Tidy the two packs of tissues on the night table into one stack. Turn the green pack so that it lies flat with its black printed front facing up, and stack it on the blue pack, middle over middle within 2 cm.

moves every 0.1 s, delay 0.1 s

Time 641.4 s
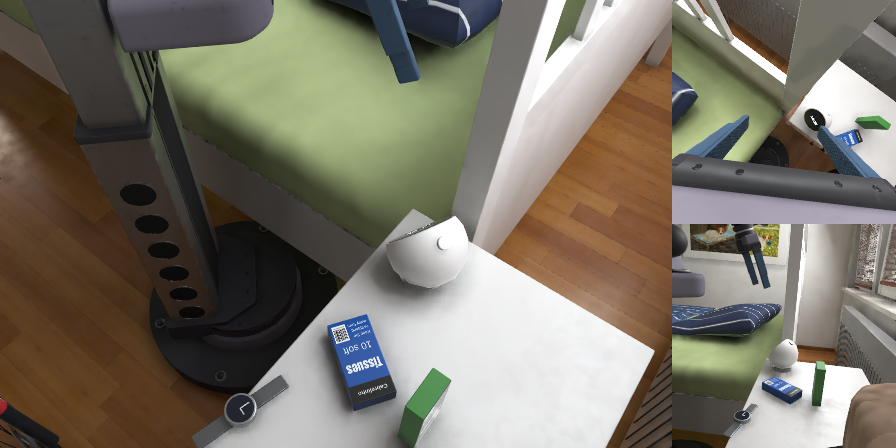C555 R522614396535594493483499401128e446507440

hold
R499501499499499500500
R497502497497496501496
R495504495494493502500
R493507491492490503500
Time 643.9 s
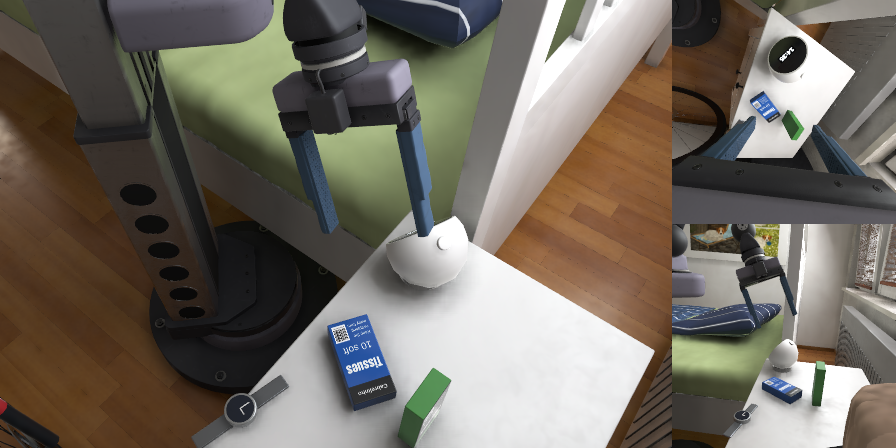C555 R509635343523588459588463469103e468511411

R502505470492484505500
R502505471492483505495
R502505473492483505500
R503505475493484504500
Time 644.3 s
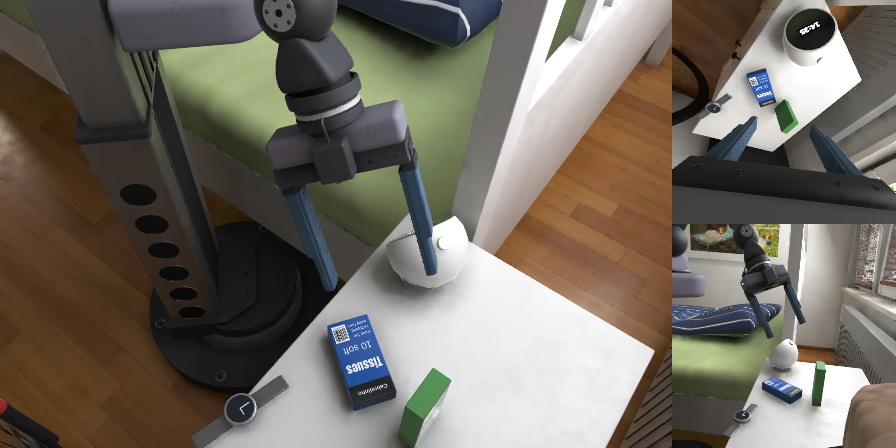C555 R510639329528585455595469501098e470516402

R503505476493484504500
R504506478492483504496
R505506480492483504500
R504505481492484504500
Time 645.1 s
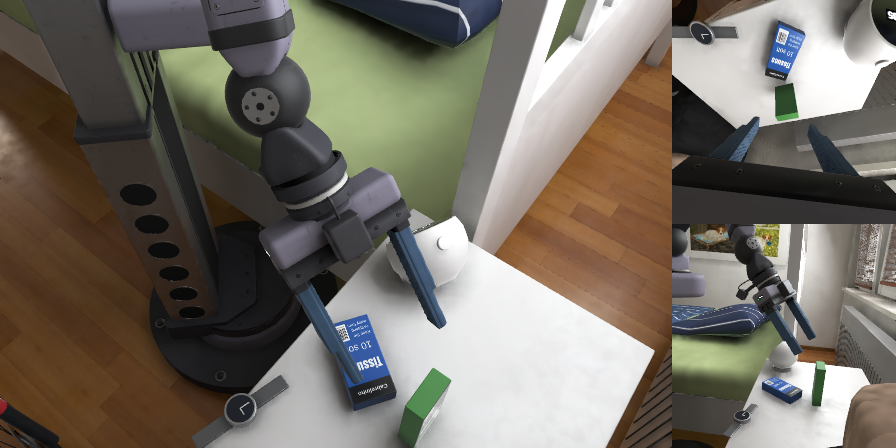C555 R514644313541580455585485551090e470526387

R505505492493483503500
R504505493494484503500
R504505495495487503500
R503503497496491502500
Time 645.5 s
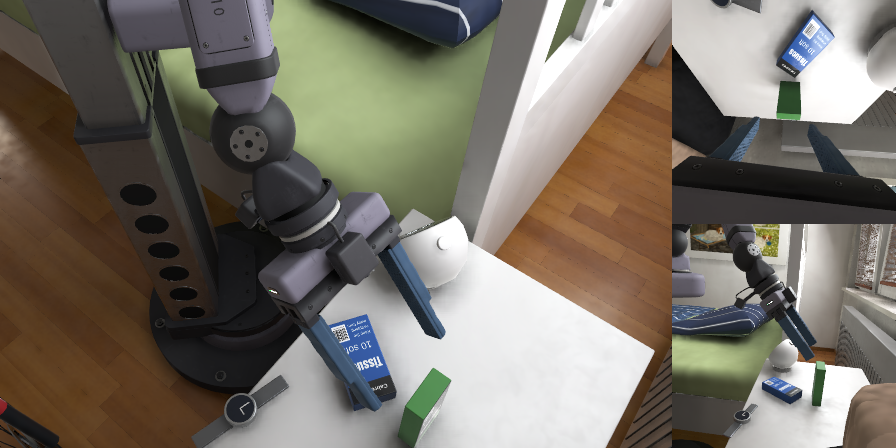C555 R516647308549577459567497574090e469530382

R502501499
R500500500499499500500
hold
hold
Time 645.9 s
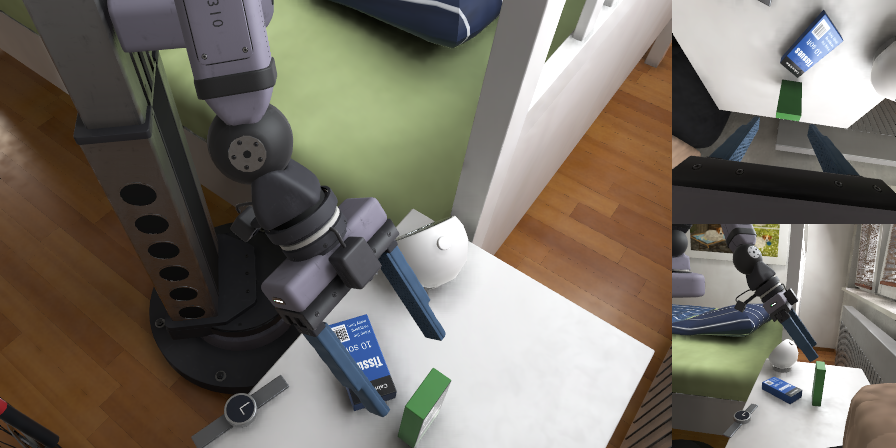C555 R517648308550576460562500578090e469532380

R501501499
R504506499
R508511498
R514518495500499500500
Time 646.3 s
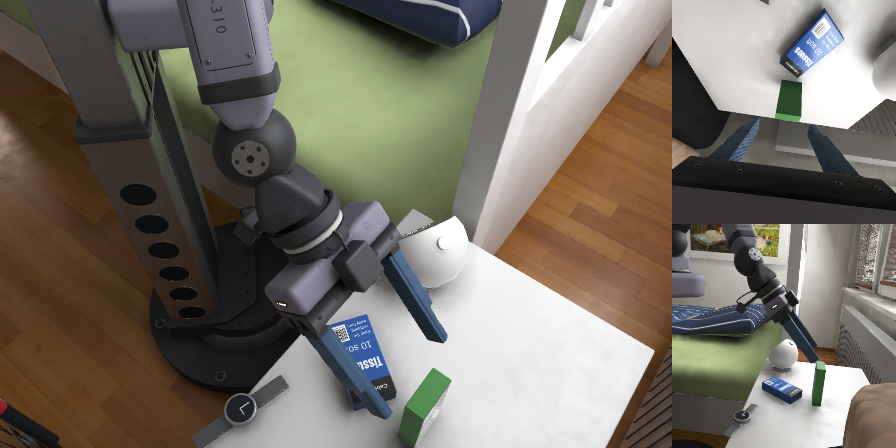C555 R517649308550576460563500578090e469533380

R518524492500499500491
R518524491
R514519492500500500490
R509512495
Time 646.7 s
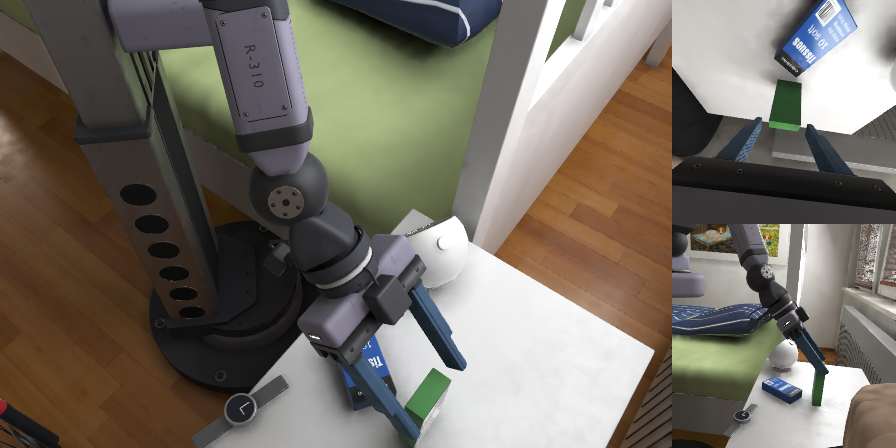C555 R525659304551577460562500579072e474541375

R505507497
R502502498
hold
R500500500500500500479
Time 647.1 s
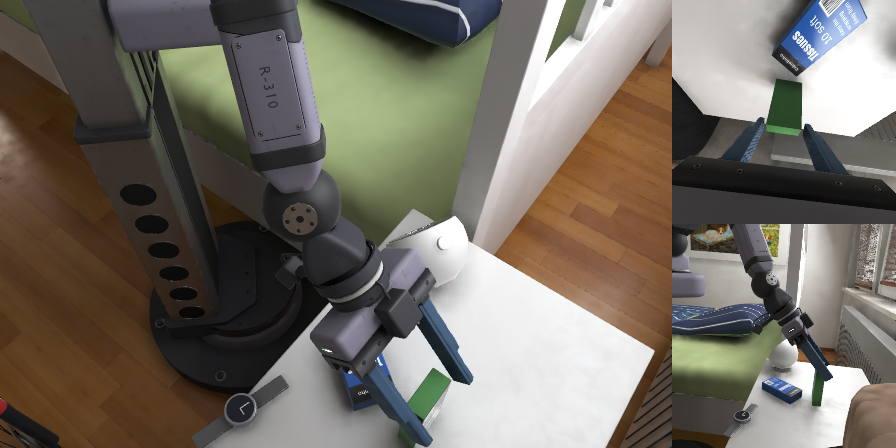C555 R527662303551577460562500579072e476545373

hold
hold
hold
R499494500
R499486501
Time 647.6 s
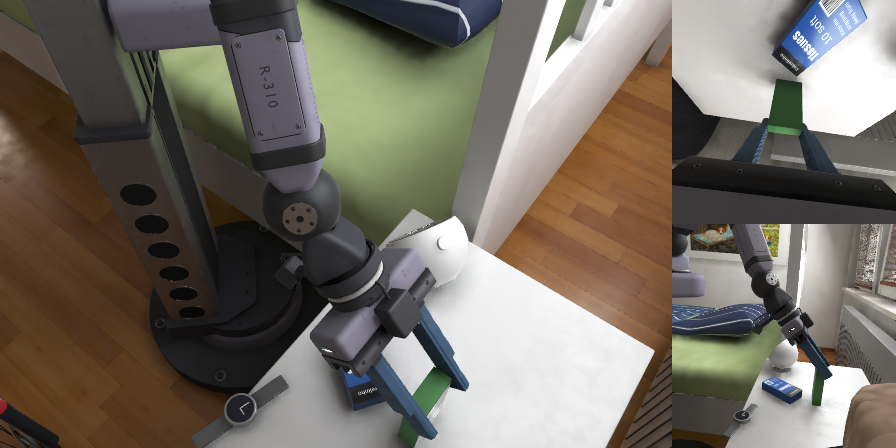C555 R527662303551577460562500579053e476545373

R498474502499501500500
R496464504498503499500
R493461506497506497500
R491464509495508496500
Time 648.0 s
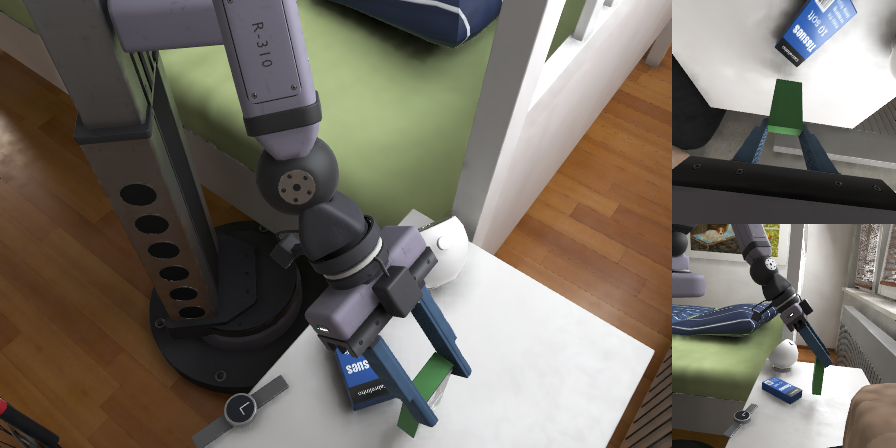C555 R526651304550576458564501577053e474537378

R490471510494509495500
R490478510494510495500
R489483511494511495500
R486487512493512494500
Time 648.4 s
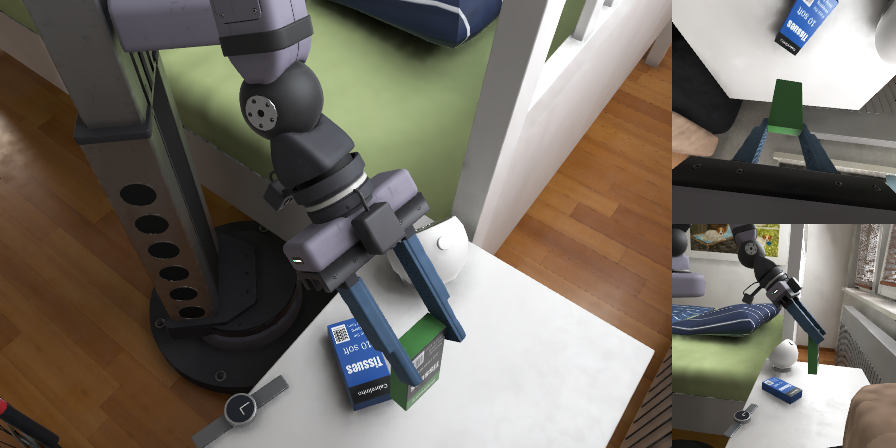C555 R522639307549569447572502569053e472526387

R484493513492513494500
R484500512492514494500
R485507511492514494500
R486514510492514494500
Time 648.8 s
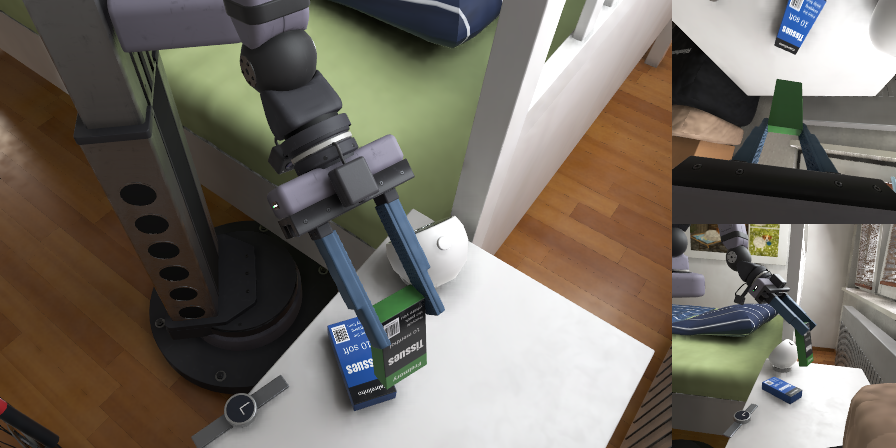C555 R515634314541557429586502552054e473524391

R487520508492513495500
R490526506493511496500
R493526505495507497500
R496521503497504498500
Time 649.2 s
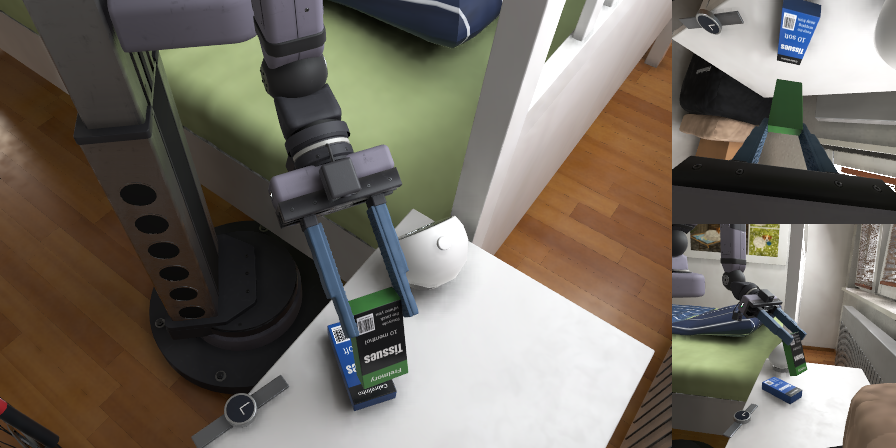C555 R509643317530545416594501534054e484535385

R498513501
hold
R500501500
hold
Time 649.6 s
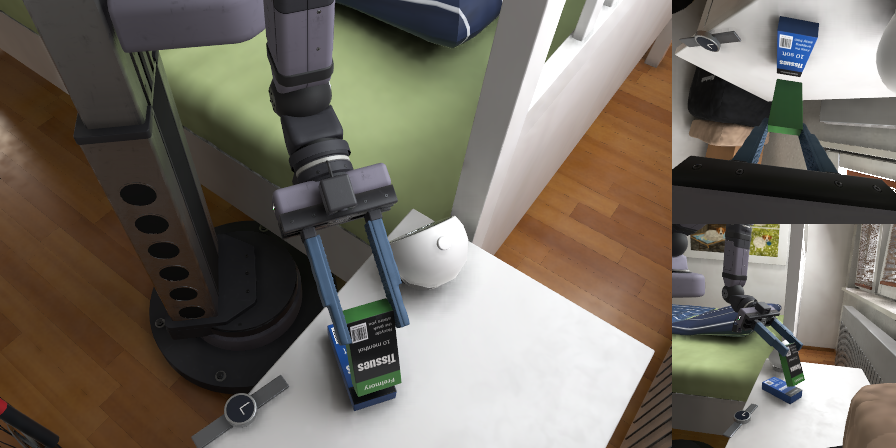C555 R508649318528542414595500531054e488542381

hold
R500504497500500500496
R500509494500500500509
R499514495501500500500
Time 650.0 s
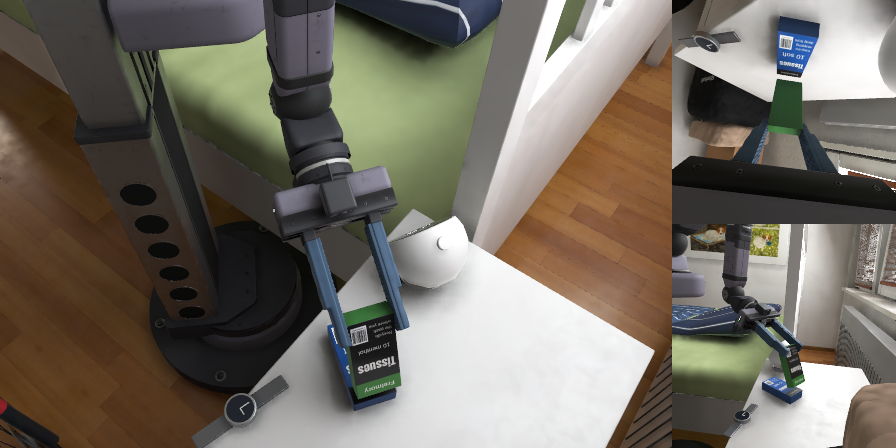C555 R508650317528542414595500531053e488543380

R498516500503501501500
R496517511507501502500
R493518521512500504500
R492523525514500505500
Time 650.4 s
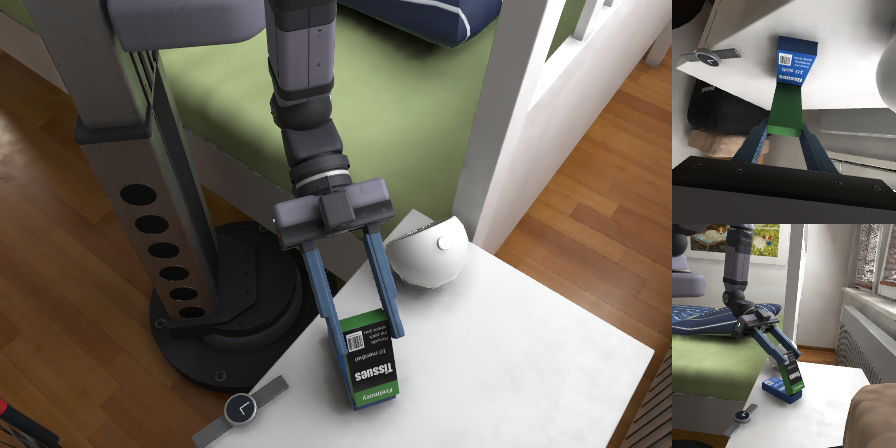C555 R507657320526549417595500530054e488546379

R492527524515500505500
R494528519515499505500
R495527514514500505500
R497523509512500504500
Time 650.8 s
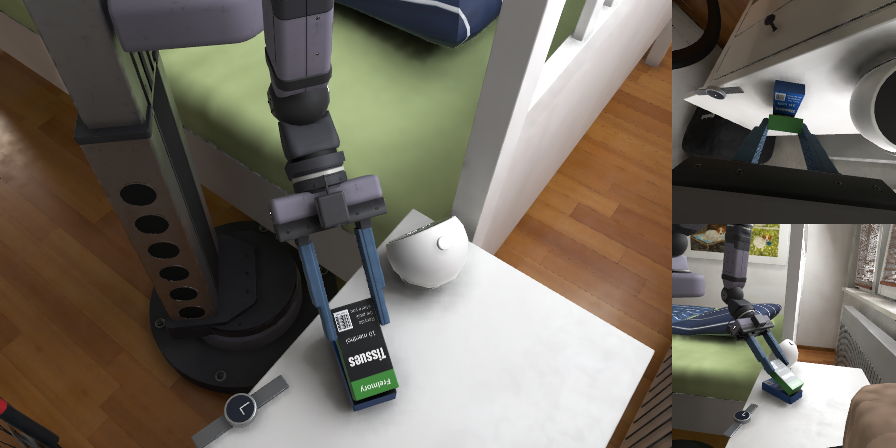C555 R504668329522567429595500530054e488544380

R499518505510500503500
R499513502507500502500
R499509502505500501500
R500504500
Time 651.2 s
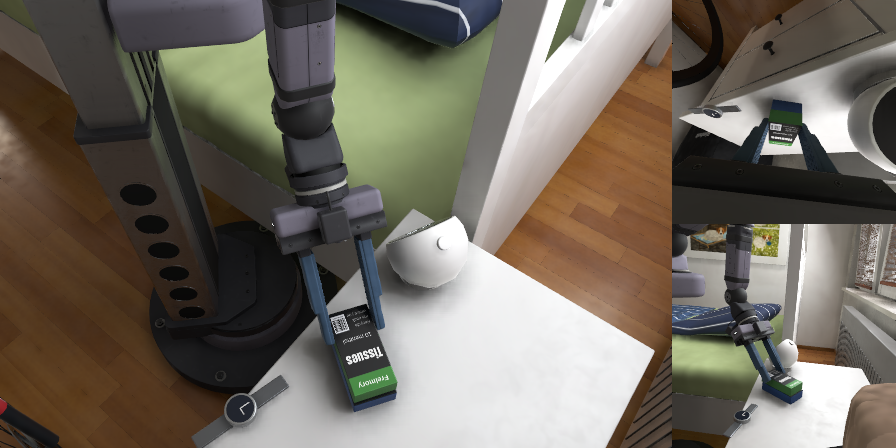C555 R503675331520576438595500530054e487544379

hold
hold
R500503500500500500527
hold
hold
